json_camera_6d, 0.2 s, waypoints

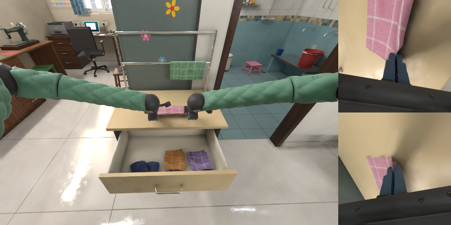R 124 8 836, -2 26 97, 2 97 -26, 2. L -89 11 832, -2 26 97, 3 97 -25, 2. Base. Head 0 39. Camera 1361, 0 -77 -64
{"right": {"position": [0.124, 0.008, 0.836], "rotation": [1.000, -0.019, 0.022, 0.024, 0.966, -0.258], "gripper": 0.002}, "left": {"position": [-0.089, 0.011, 0.832], "rotation": [1.000, -0.021, 0.023, 0.026, 0.967, -0.255], "gripper": 0.002}, "base": [0.000, 0.000, 0.000], "head": [0.002, 0.680]}

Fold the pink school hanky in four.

{"right": {"position": [0.124, 0.011, 0.834], "rotation": [1.000, -0.016, 0.024, 0.022, 0.964, -0.264], "gripper": 0.005}, "left": {"position": [-0.089, 0.015, 0.830], "rotation": [0.999, -0.020, 0.025, 0.026, 0.965, -0.262], "gripper": 0.000}, "base": [0.000, 0.000, 0.000], "head": [0.002, 0.680]}
